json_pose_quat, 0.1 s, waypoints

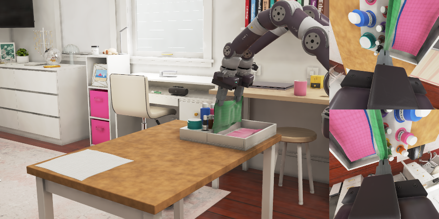R 573 -92 162, 25 -17 -95, 97 4 25, 2. L 573 74 167, 27 -1 -96, -96 0 -27, 3. Base. Camera -238 1549 465, 59 -79 -19, -80 -59 -2
{"right": {"position": [0.573, -0.092, 0.162], "rotation": [0.153, 0.694, 0.703, 0.029], "gripper": 0.002}, "left": {"position": [0.573, 0.074, 0.167], "rotation": [0.094, -0.700, 0.701, -0.100], "gripper": 0.003}, "base": [0.000, 0.000, 0.000]}

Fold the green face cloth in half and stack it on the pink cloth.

{"right": {"position": [0.572, -0.092, 0.163], "gripper": 0.000}, "left": {"position": [0.573, 0.073, 0.166], "gripper": 0.005}}
